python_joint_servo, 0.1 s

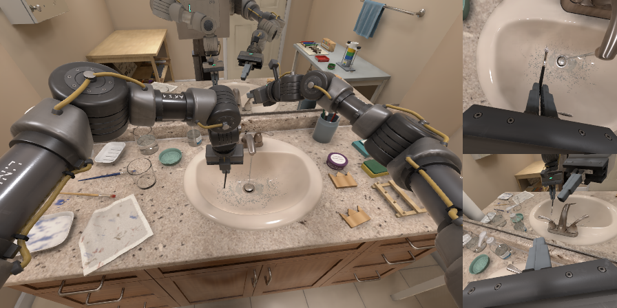R joints 77 24 -66 62 -37 -13 -104, 832 -136 1088, 75 47 -47, 53 -85 0, 0. L joints 98 -6 -112 76 -67 1 -11, 584 -24 945, 22 -3 -97, -7 -100 2, 5. Torso joints 764. Base. Head -5 44. Camera 132 -6 1463, 71 -6 -70, -8 -100 0
right.servo_j([1.351, 0.422, -1.154, 1.089, -0.641, -0.234, -1.820])
right.gripper.move(0.000)
left.servo_j([1.716, -0.097, -1.946, 1.324, -1.163, 0.018, -0.200])
left.gripper.move(0.005)
torso.move(0.764)
base.move(0.000, 0.000, 0.000)
head.move(-0.079, 0.776)

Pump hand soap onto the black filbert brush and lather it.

right.servo_j([1.354, 0.423, -1.153, 1.090, -0.644, -0.234, -1.818])
left.servo_j([1.731, -0.117, -1.968, 1.508, -1.105, -0.175, -0.107])
left.gripper.move(0.000)
torso.move(0.763)
